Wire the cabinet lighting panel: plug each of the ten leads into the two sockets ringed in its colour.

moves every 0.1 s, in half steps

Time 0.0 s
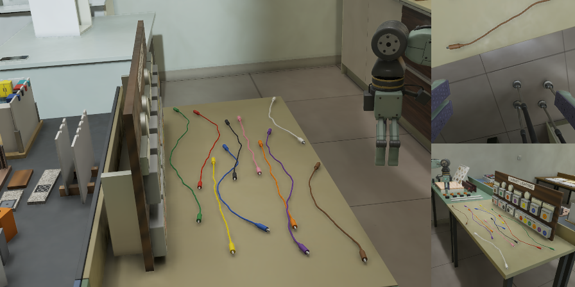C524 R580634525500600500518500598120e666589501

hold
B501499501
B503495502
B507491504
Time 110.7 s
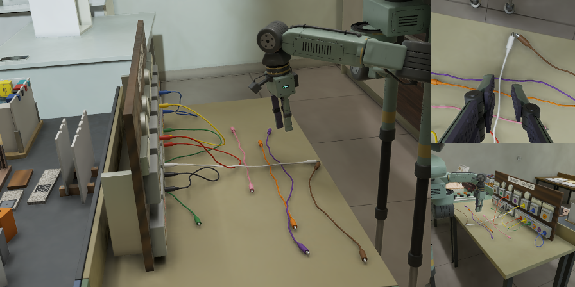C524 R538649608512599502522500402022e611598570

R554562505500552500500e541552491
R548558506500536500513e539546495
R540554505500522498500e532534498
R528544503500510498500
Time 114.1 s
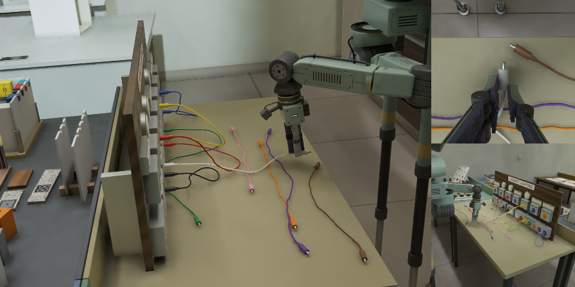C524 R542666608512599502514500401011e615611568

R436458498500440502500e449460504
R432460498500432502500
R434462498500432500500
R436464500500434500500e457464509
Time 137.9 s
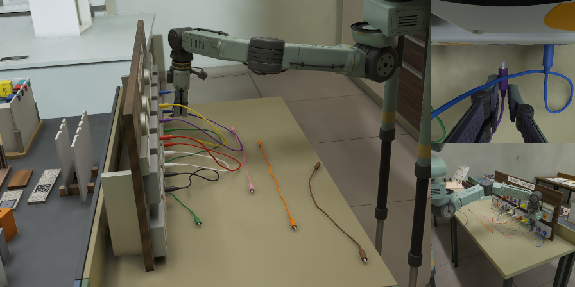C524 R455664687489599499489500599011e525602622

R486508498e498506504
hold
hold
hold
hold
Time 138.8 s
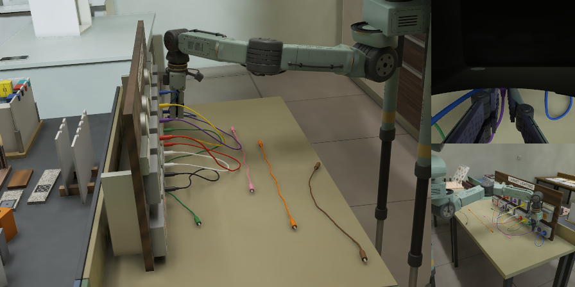C524 R452665687489599499490500599011e524604624

R490502499
R492500499
R492498499
R492500499500498502500
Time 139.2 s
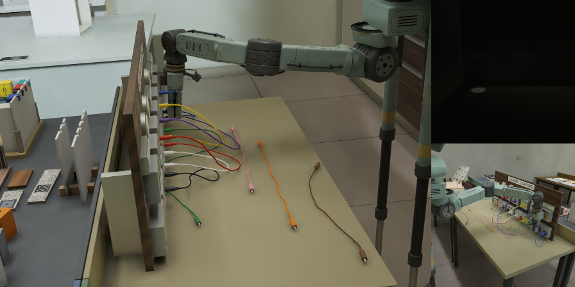C524 R451665687489599499490500599011e523604625

R490500499
R488500499500500504500
R486500496
R486500496501500506500
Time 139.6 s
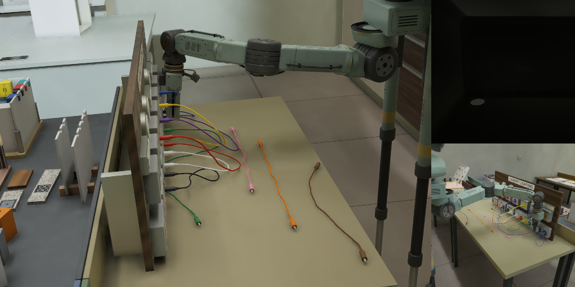C524 R449665687487599499489500599011e523605626

R486500496501500508500
R488498497
hold
hold
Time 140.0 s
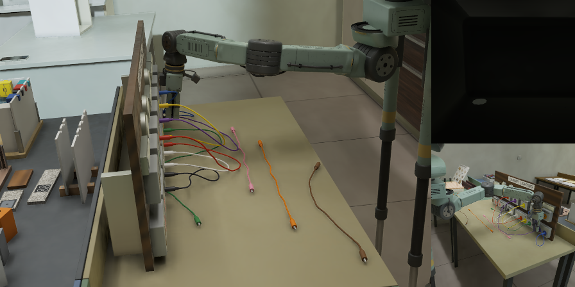C524 R449665687486599499490499599011e523605625

R492498499
R496500500500500500500
R498500500500500500500
R500500498
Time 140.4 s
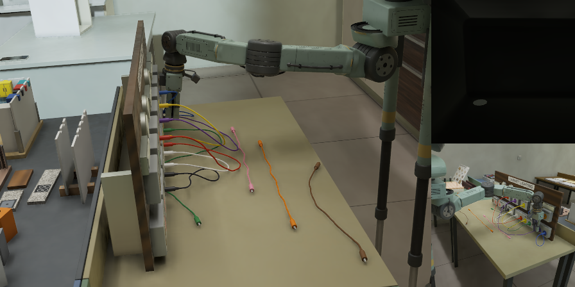C524 R449665687486599499489499599011e523605625

R502500500
hold
hold
R502500500500500500511
hold
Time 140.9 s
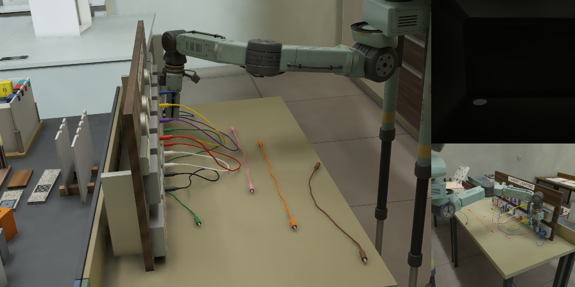C524 R449665687485599499490499599011e523605625

hold
hold
hold
hold
R500492500
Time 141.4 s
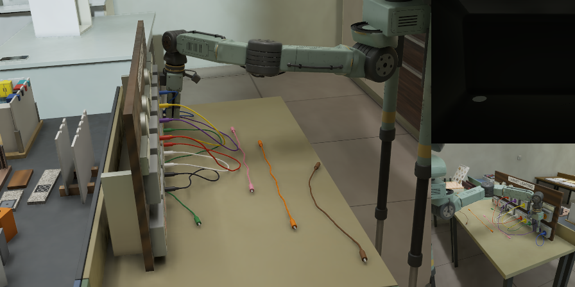C524 R449665687486599499490499599022e523605625

R504476499e504484499
R508454499500504500500e506472499
R514434498500510498500e510464497
R521416495500522498500
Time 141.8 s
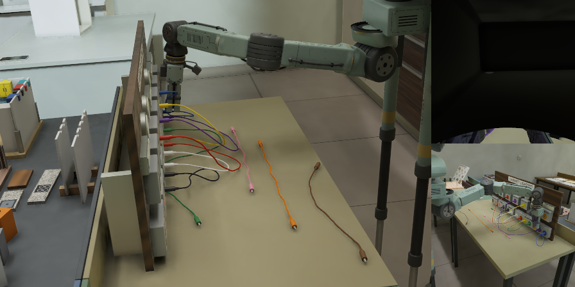C524 R451658687486599499492499600022e525599624

R532406488500536500500
R543408479500544500500
R556420469500548498500e538464452
R572444458500550498500
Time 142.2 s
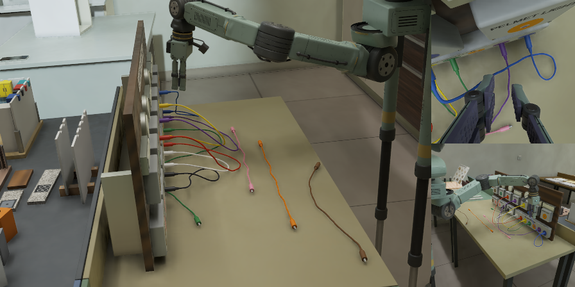C524 R460636682487599504524499597022e531591616

R583468446498552498500
R588494440498550498500
R592512437500552498500e563520413
R592526437500552498500
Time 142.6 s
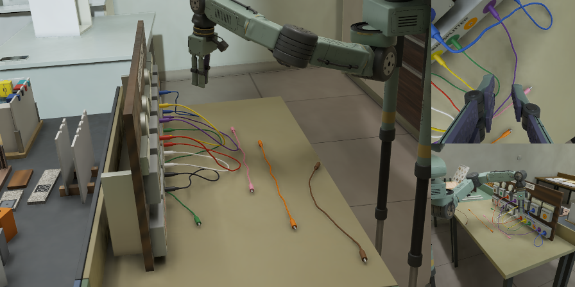C524 R479633670489599508559500581022e544592598

R592534437500552498500
R588542440499552496500
R586548440499554496500e568552436
R586550440500554498500e574554443
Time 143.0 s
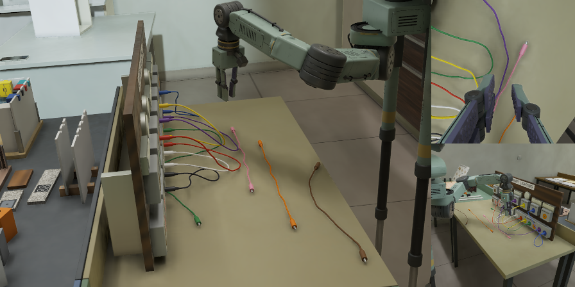C524 R499641656493599511586500551022e559603582

R586556440500554498500
R577560447498548498500
R566562454498540498500
R551560466500528498513e555550477
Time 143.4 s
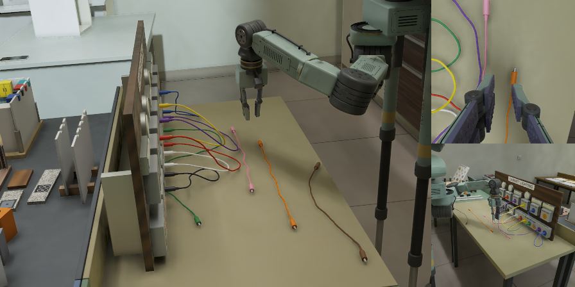C524 R516654645497599512598500518022e575617572

R531558480500516498500e540536485
R515548490
R507536495
R502520498
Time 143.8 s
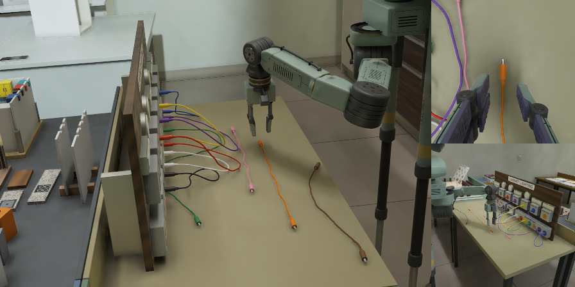C524 R520664642499599513599500511035e582623570

R500508500
hold
hold
hold
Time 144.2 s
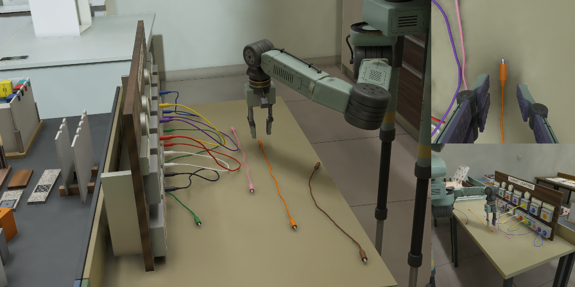C524 R520665642499599512599499511035e582624570

R500518502500500500482
R500534502
R500540502500502502500
R500538500
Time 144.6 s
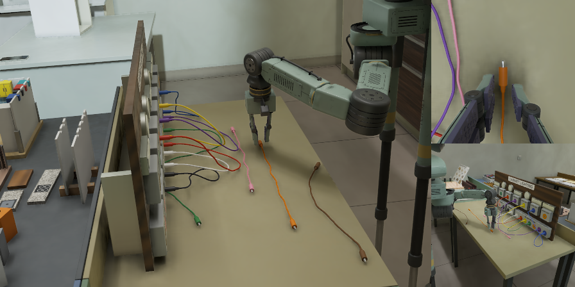C524 R520672642499599512600500510018e582628570

R500530500
R500520500
R500510500
hold
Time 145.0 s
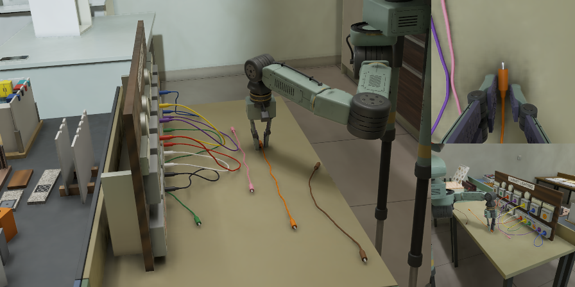C524 R520676642498599512600500510017e583630570

R500502500500500500483
hold
hold
hold
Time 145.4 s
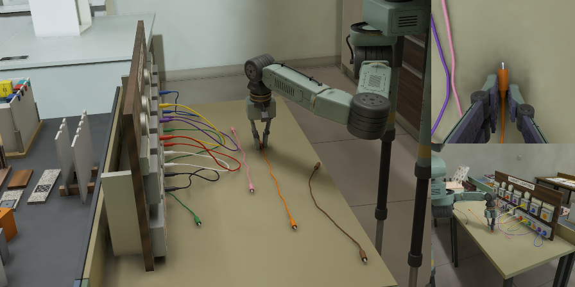C524 R520676642498599512600501510011e583631570

hold
hold
hold
hold
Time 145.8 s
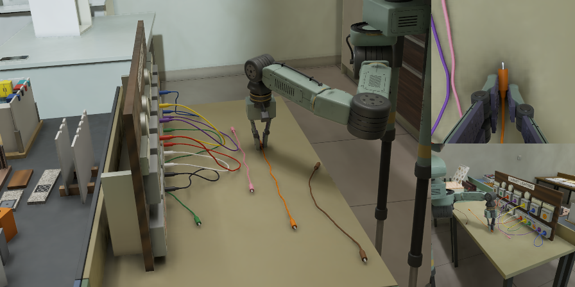C524 R520676642498599512599501510011e583631570

hold
hold
R498484500
R496464500500498498500e490472503
R492442501500492500500
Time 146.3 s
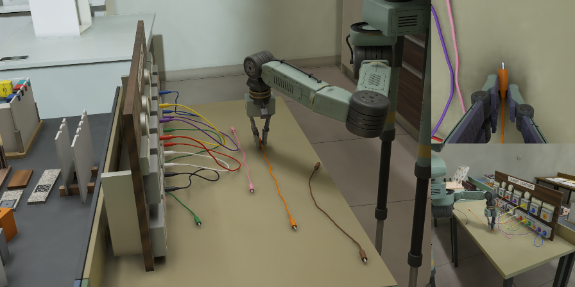C524 R520672642499599512599500511011e582628570

R484422502500486502500
R475404503498474502500e475436507
R467392508498460502500e470418512
R462388513500452504500e467416520
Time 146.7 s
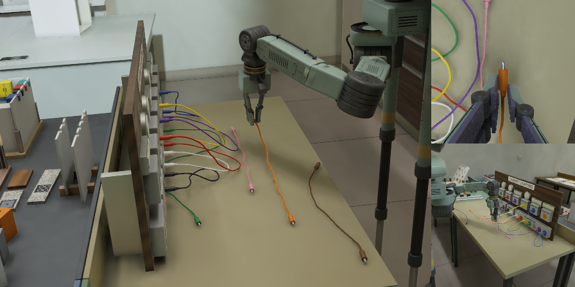C524 R515652643495599510595502530011e577615572

R456388517500450504500e465414526
R448396526498450504500e457414535
R443406537498450504500e450412548
R433420554498450504500e440414561
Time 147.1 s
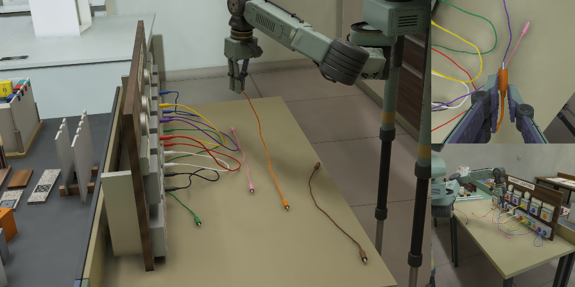C524 R503629648489599506577505563011e567595580

R427442566498452504500e435426571
R424472573496452503500e428446578
R426500579496452503500e414484578
R432536574496454503500e419508571
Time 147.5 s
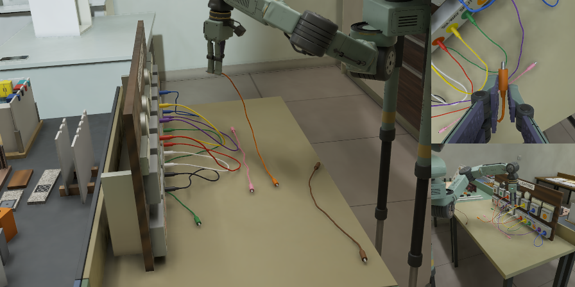C524 R489621662487599499553508584011e550584597

R441566567496454503500e434510564
R453590553496452503500e447516552
R461606537498452504500e455526541
R459612519498454502500e460536533
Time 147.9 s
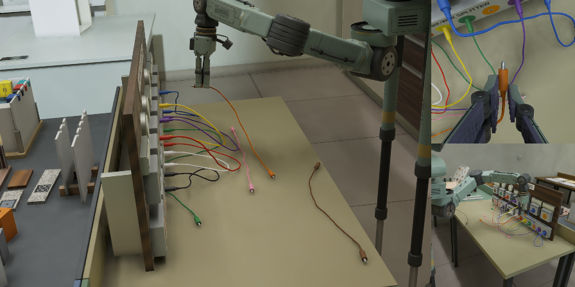C524 R477639676487599490515512598011e537587609

R455614508496456501500e460544533
R448602498498468502500e464546528
R443578489500484502500
R441554485
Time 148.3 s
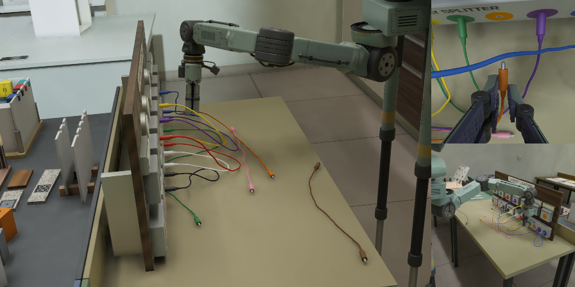C524 R465659676490598485491514599011e529596616

R445538485
R459524487
R473512491
R487506494
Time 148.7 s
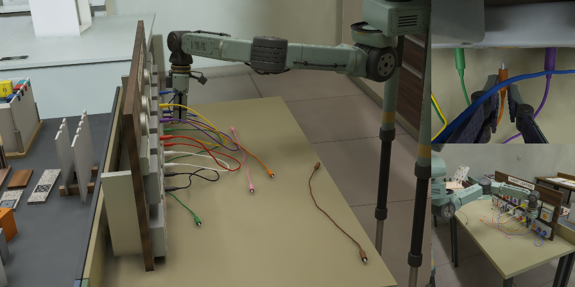C524 R456665674490598486491513599011e526601619

hold
hold
R500500500
R498500500
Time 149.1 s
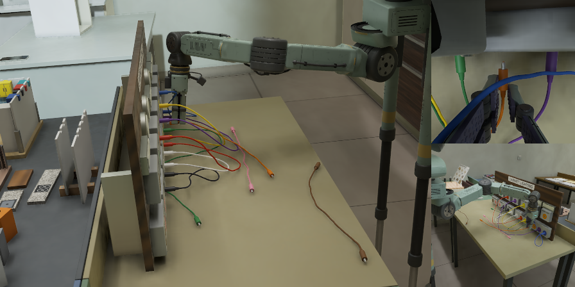C524 R455665674489598486491514599011e526602619

R494500499498498500500
R490500501
R488500501500498500500
R490500499
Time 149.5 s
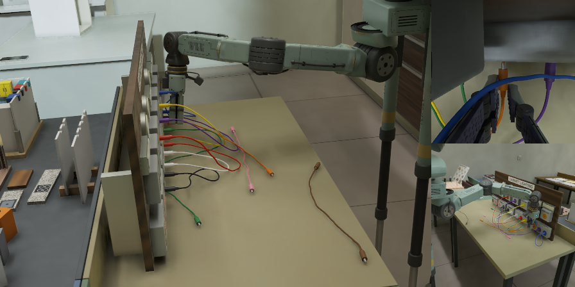C524 R453665674490598485489514598011e525602621

R492500497
R492500499
R490500499e499494506
R490500499
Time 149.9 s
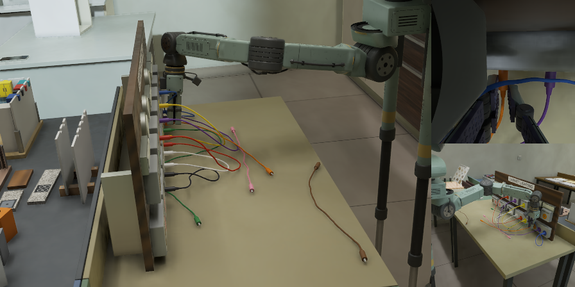C524 R451665673490598485489514598011e525602622

R490500499500500504500
R488498499499500508500
R486498498499500508500
R484498498499500508500
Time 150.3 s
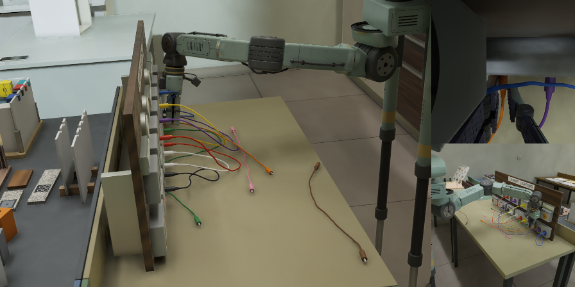C524 R450665673487598484489514598011e525602622

hold
hold
hold
hold
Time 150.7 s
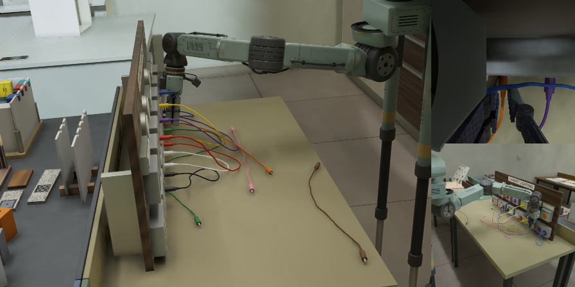C524 R450665673487598484489514598011e525602622

hold
R492498499
R496498500500500500500
R498500500
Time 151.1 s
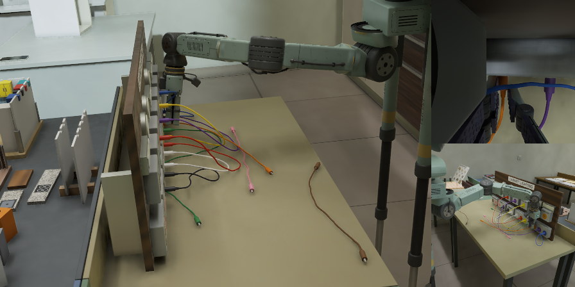C524 R450665673486598484488514598011e525602622

R502500500
hold
hold
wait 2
R502500500500500498511
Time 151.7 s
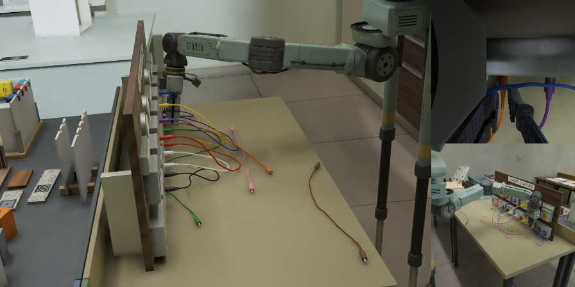C524 R450665673486598484489514598011e525602622

hold
hold
hold
hold
hold
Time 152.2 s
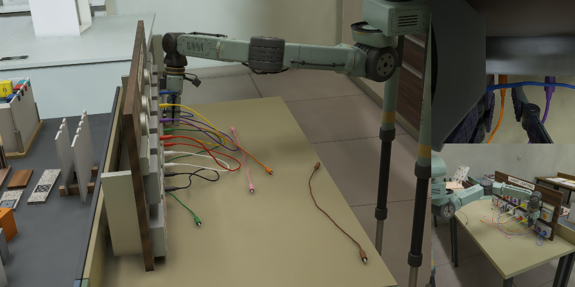C524 R450665673487598484489514598022e525602622

R500490502
R503476504
R507454505
R511430505e509462505
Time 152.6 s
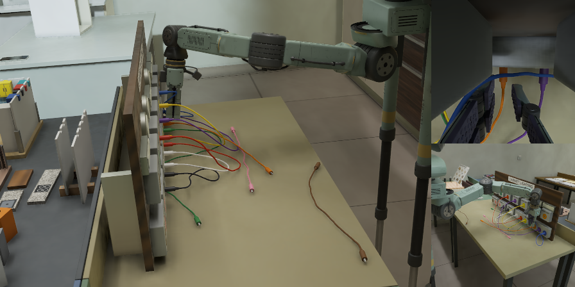C524 R452658674487598484489514598022e526599622

R513410506e513450508
R514392504500498500500e515446512
R514388502500490500500e514450516
R516390502500478500500e511452522
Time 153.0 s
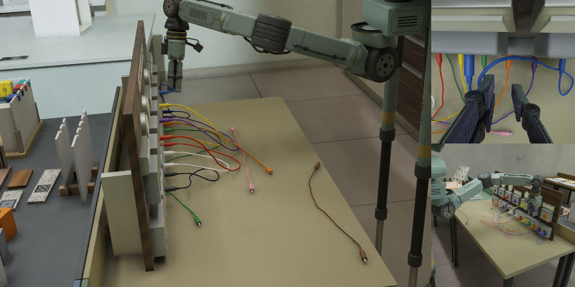C524 R455634675487598484483514598022e529588624

R521408497502470500500e514456516
R530434488502468500500e518464500
R546458473502466498500e527472475
R563484461504462499500e535480448
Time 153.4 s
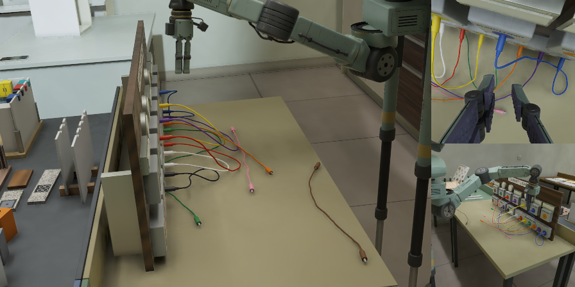C524 R463621671492598483459512591022e533580624

R579506447504454500500e538506422
R587520436504448500500
R584530428504446500500
R580536423504446500500
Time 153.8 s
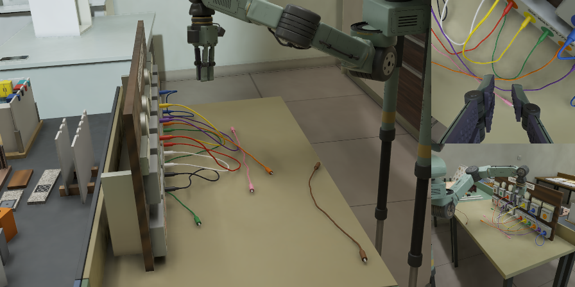C524 R481626657496599484427508568022e544580606

R576538421504446500500
R571540418504446500500e579504429
R569542414504444500500e585502434
R565542413504446500500e579524435
